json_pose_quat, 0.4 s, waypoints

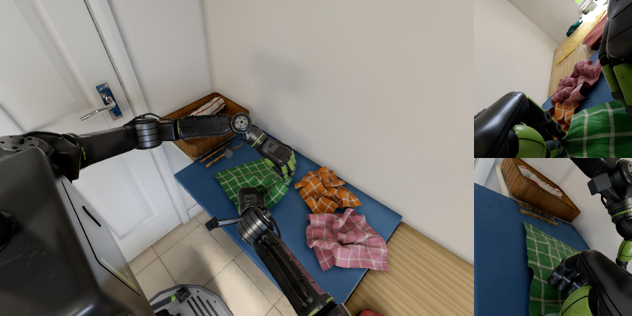R 427 37 22, 16 19 -97, 61 75 25, 42, tips 14 18 124, 21 75 125, 4 75 125, -13 76 122, -27 77 110. L 586 15 70, 23 -36 -90, -7 92 -39, 0, tips 15 -41 125, 24 -52 126, 4 -50 126, -13 -47 122, -28 -49 110. Base. Camera 162 -265 669, 44 54 -72, 75 -66 -4
{"right": {"position": [0.427, 0.037, 0.022], "rotation": [0.041, 0.334, 0.934, 0.119], "gripper": 0.042, "thumb": [0.014, 0.018, 0.124], "index": [0.021, 0.075, 0.125], "middle": [0.004, 0.075, 0.125], "ring": [-0.013, 0.076, 0.122], "little": [-0.027, 0.077, 0.110]}, "left": {"position": [0.586, 0.015, 0.070], "rotation": [0.109, -0.055, 0.974, -0.193], "gripper": 0.000, "thumb": [0.015, -0.041, 0.125], "index": [0.024, -0.052, 0.126], "middle": [0.004, -0.050, 0.126], "ring": [-0.013, -0.047, 0.122], "little": [-0.028, -0.049, 0.110]}, "base": [0.000, 0.000, 0.000]}

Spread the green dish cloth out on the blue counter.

{"right": {"position": [0.421, 0.035, 0.018], "gripper": 0.048, "thumb": [0.015, 0.013, 0.125], "little": [-0.027, 0.078, 0.110]}, "left": {"position": [0.596, -0.003, 0.066], "rotation": [0.114, -0.081, 0.965, -0.220], "thumb": [0.017, -0.065, 0.115], "index": [0.020, -0.038, 0.120], "middle": [0.005, -0.043, 0.122]}}
